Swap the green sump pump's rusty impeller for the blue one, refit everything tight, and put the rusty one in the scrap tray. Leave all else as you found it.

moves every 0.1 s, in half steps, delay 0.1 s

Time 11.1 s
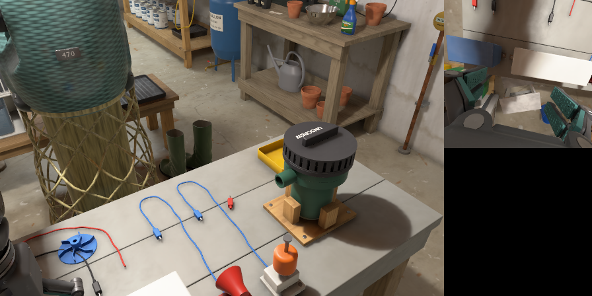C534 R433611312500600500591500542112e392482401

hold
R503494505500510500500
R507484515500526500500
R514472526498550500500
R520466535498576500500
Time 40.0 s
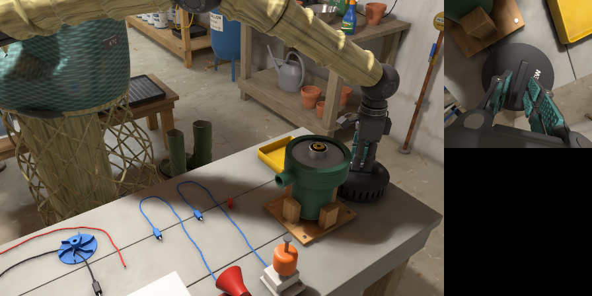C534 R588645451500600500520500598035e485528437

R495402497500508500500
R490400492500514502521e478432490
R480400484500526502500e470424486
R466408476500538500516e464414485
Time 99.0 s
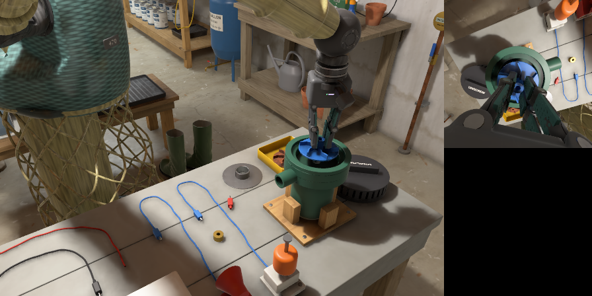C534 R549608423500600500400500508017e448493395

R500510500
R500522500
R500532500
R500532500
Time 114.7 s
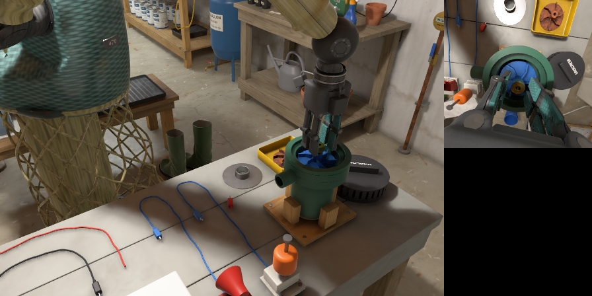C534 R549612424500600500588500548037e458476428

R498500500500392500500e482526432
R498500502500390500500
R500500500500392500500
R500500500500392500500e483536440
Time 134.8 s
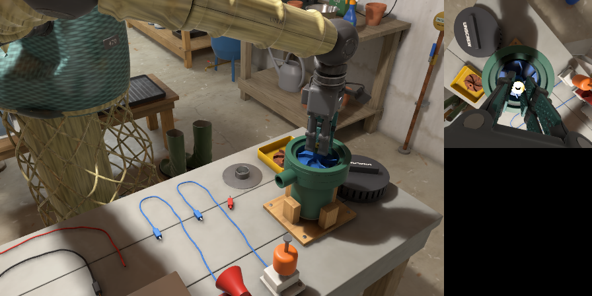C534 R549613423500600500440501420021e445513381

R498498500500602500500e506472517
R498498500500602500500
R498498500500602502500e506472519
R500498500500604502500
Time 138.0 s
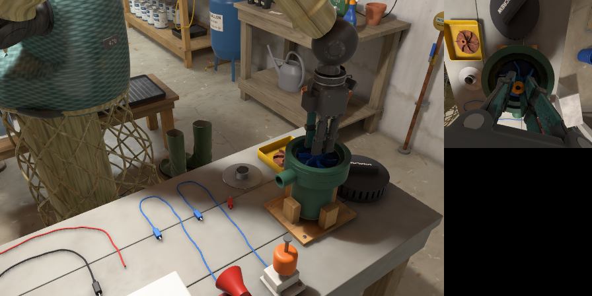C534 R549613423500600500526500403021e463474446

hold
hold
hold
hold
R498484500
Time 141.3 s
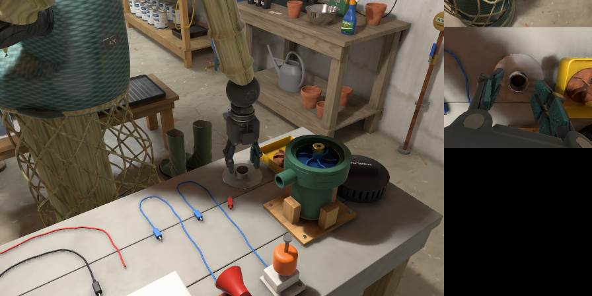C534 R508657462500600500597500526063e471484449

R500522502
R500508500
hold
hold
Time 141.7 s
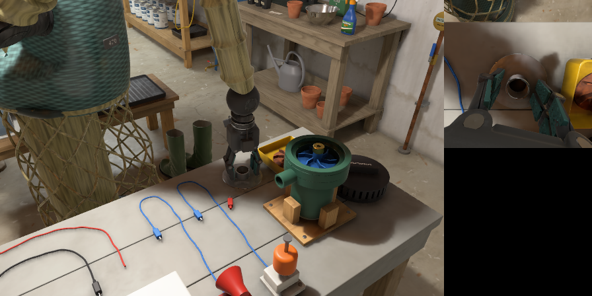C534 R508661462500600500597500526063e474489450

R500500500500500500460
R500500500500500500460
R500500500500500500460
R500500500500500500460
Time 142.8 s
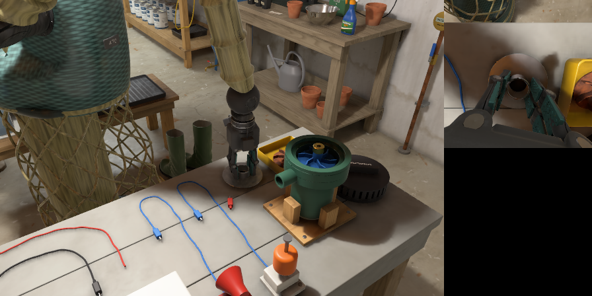C534 R508659462500600500597500526040e473488450

R505414497500476500500e452442455
R512402489500466500500e442440437
R517402484500458500500e437450423
R522402479502452500500e435462414
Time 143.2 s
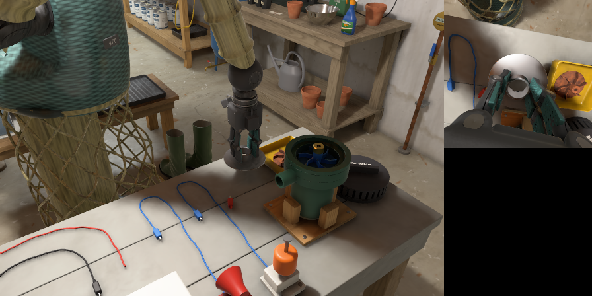C534 R509641460500600500589500546040e464476441

R527404474502448500500e433474408
R533408471500446500500e440488408
R538412465500442500500
R545416460500440500500
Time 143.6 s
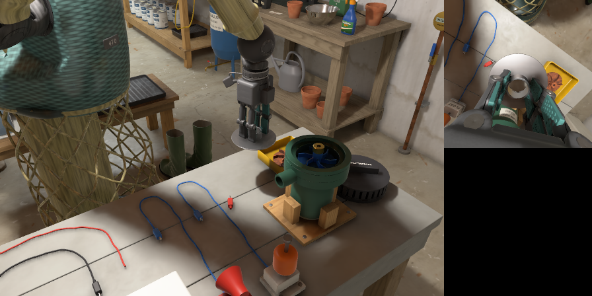C534 R516620454500600500563500577040e450470422

R550424457500442500500
R555432452500442500500
R560440446500442500500e481536441
R565454441500446500500e493544448
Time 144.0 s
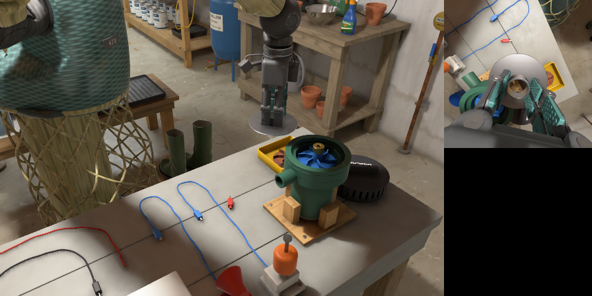C534 R527604444500600500523500597040e441473405

R568470436500450500500e505550458
R572490436500454498500e518556468
R569512438498460498500e526560476
R553538452498470498500e530556486
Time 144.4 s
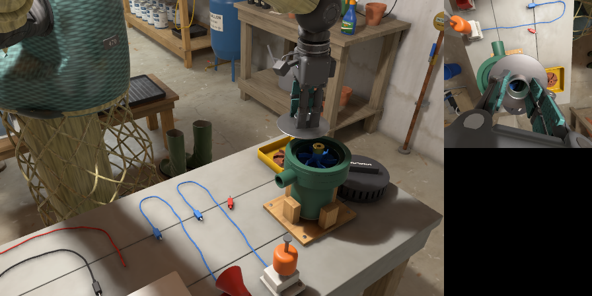C534 R543599429499600501486499599040e442484395

R537552470500480498500
R518546488500490498500
R504532499
R497514505
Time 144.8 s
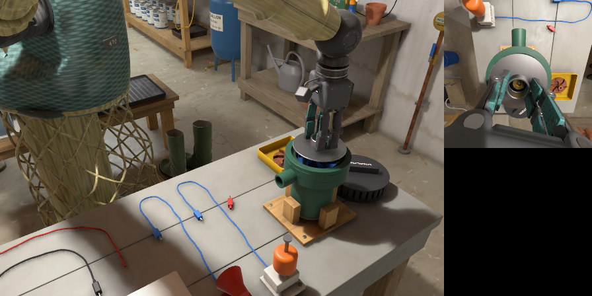C534 R550609423500600500473500596040e447495393

R499504504
hold
hold
R498498500
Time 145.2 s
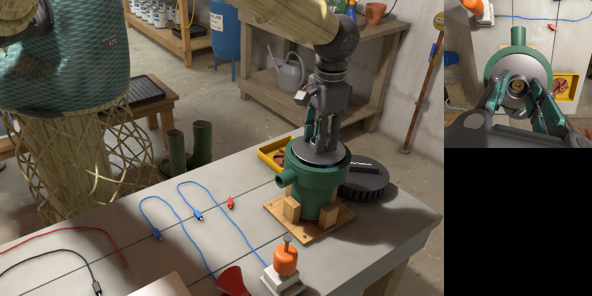C534 R549611423500600500473500596040e448496393

hold
hold
R500502502
R500508502
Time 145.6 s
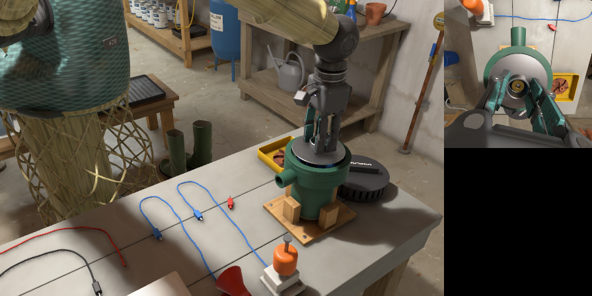C534 R549611423500600500473500596040e448496393

R498514500
R498516500
R500514500
R500510502
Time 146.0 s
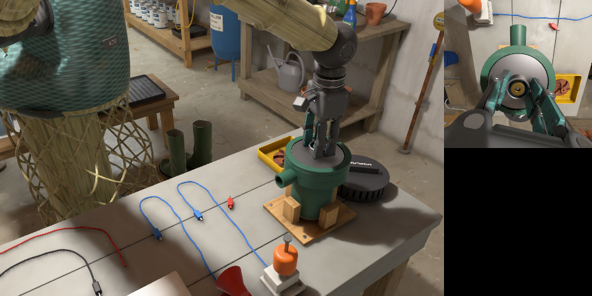C534 R549614423500600500473500596040e449497393

hold
hold
hold
R500502500500500500518
hold
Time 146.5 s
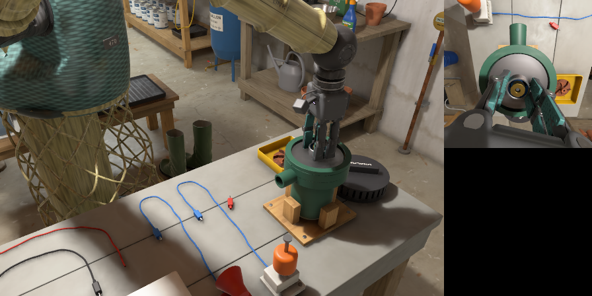C534 R549615423500600500473500596040e450498394

hold
hold
hold
hold
R500484500
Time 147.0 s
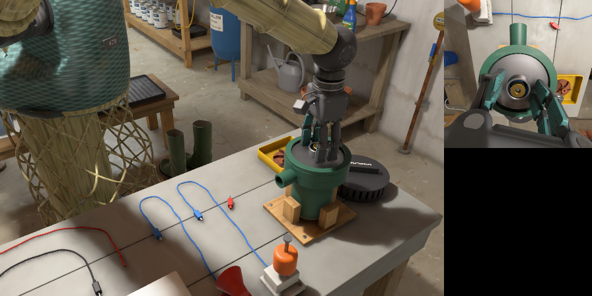C534 R549616423500600500473500596059e450498394

R500464502500498500504e489488496
R508442507500488500500e487482499
R517430515500474500508e495484505
R543434532500448500500e515502515
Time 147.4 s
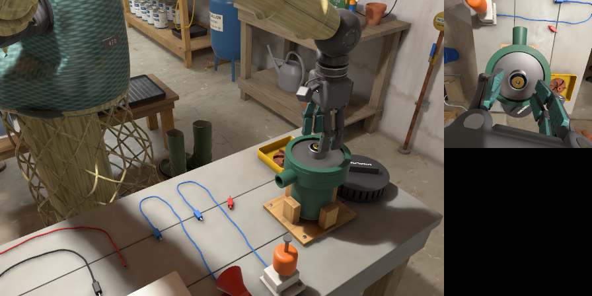C534 R550606424500600500467500594066e448495393

R567450547500424500506e538524527
R577470553498410500500e554540534
R577488555498406500506e557550537
R572504552500404500500e559560539
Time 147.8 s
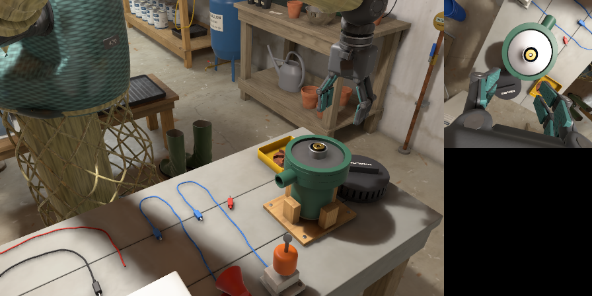C534 R565596434500600500420500560080e455499398

R565520548500402500500e555564537
R560538542500402498500
R553552538500404498500
R543564532500404498500e541572528
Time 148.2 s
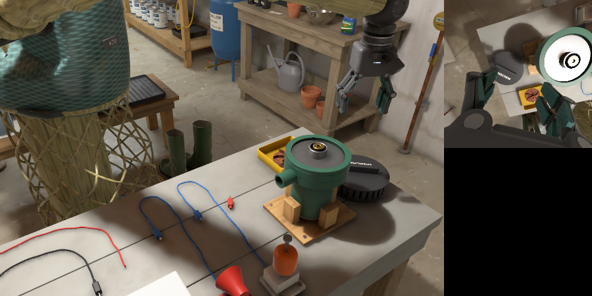C534 R579602444499600500400499490083e467513407

R534572526500402498503e533572522
R526584519500402498500e526572517
R522592516500404498500e524576515
R515598511500412500500e517576513
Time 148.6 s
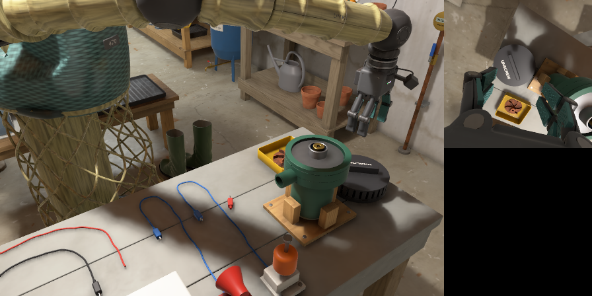C534 R586618449500600500434500425086e475528413

R510594508500426500500e513568512
R505572505500450498500
R503544503500472498500
R500518502500488498500
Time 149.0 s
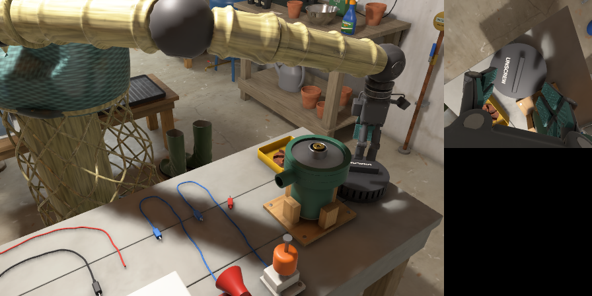C534 R588636450500600500476500403086e478543416

R500506500500496498500
hold
hold
hold
R500516500500500500476
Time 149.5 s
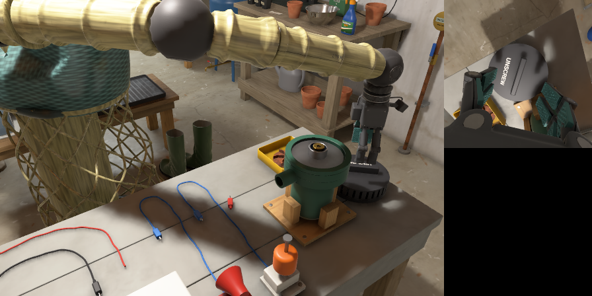C534 R588638450500600500480500402086e478544416

R502534500500500502460
R502548500500500502460
R502552500500500500472
R500540502e503528503
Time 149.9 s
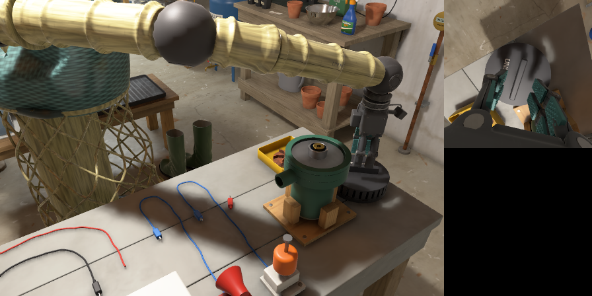C534 R588644450499600500480500402044e479548418

R500522500e500518502
R500508500e498510498
R500500500e499498496
Re500500500
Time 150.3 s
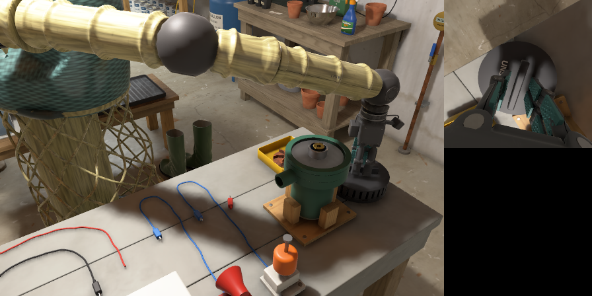C534 R589650450500600500480500402038e480553419

R500498500500500500462
R500500500
hold
hold
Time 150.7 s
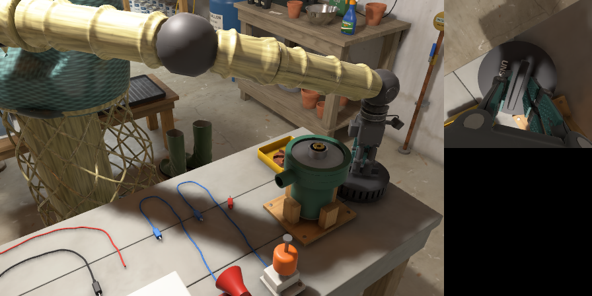C534 R589650450500600500480500402022e480553418

hold
hold
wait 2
R500484500
R500464500
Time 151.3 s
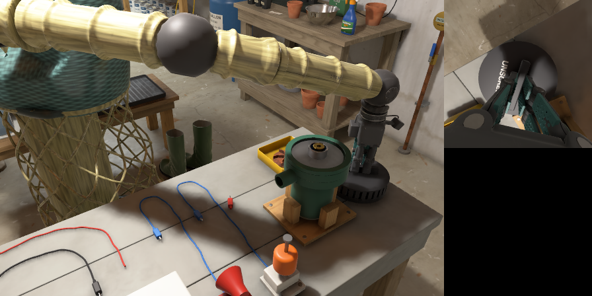C534 R588650450500600500480500402014e480553418

R500436500
R498414502
R500400502e492444490
R500396500e490446490
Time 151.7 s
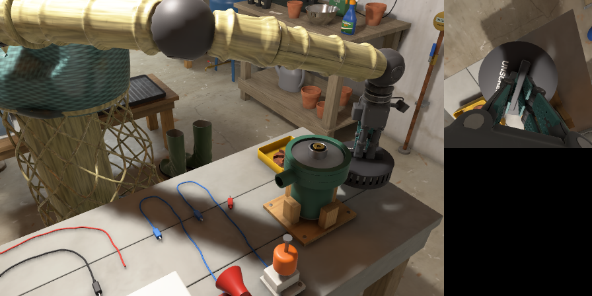C534 R589635450500600500480500402014e479544417

R500398500e491446494
R498396498e489444494
R493396497500496500500e486444491
R486400491500490500500e480444484
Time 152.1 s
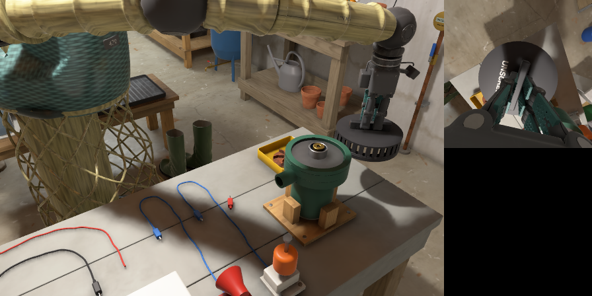C534 R588615450500600500480500402014e476532415

R466414476500482500500e467448462
R447426462500478500500e453452441
R430444451500474502500e440460427
R421460445500472502500e434466422
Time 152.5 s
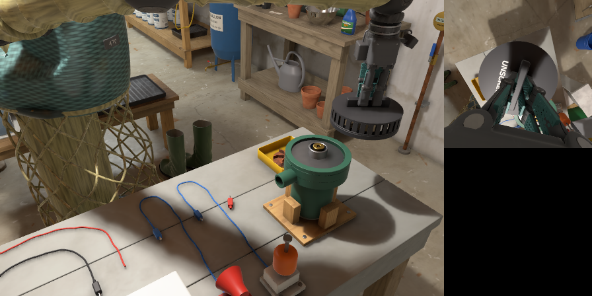C534 R580594444501600500494500400014e469520406

R417474444500470502500e430474421
R417484444500470502500e427482424
R416498442500474502500e427494425
R419510446500478502500
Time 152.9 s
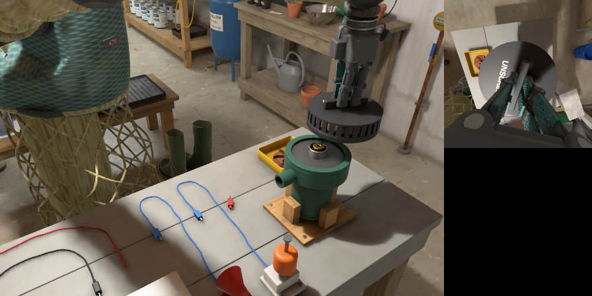C534 R561589432501600500516500401014e453514389

R436530458500482502500
R459546472500488502500
R481546488
R495534497
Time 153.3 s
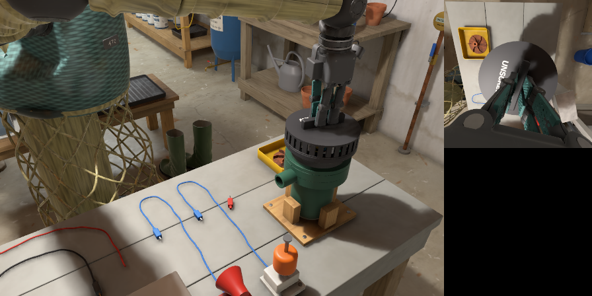C534 R550595424500600500527500404014e442515378

R498516500
R498504502e499510496
hold
hold
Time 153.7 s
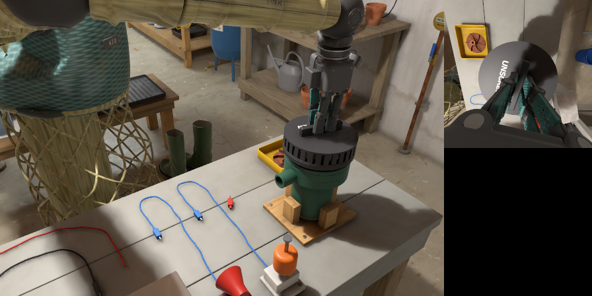C534 R549599424500600500527500404014e442517377

hold
R500498500
hold
R500502500
R500504502
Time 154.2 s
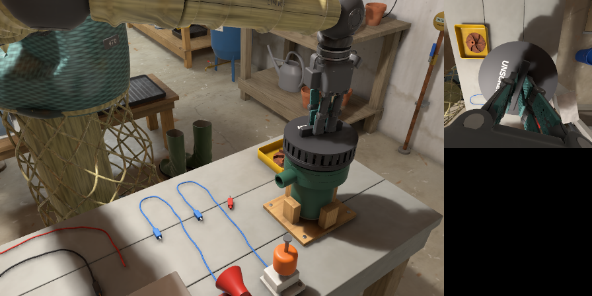C534 R549600423500600500527500404014e442518377

R500508502
R500510502
R500508500
R500504500
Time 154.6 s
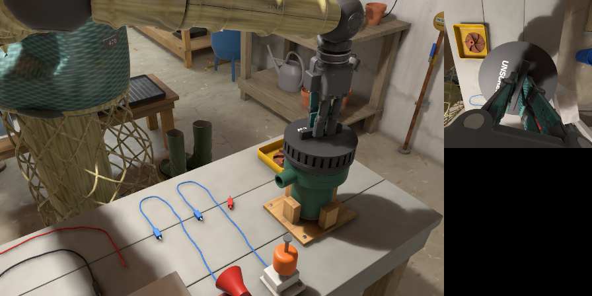C534 R549602424500600500527500404014e442518377

hold
hold
R498502502500530498500
R498502502500564498500e498490502
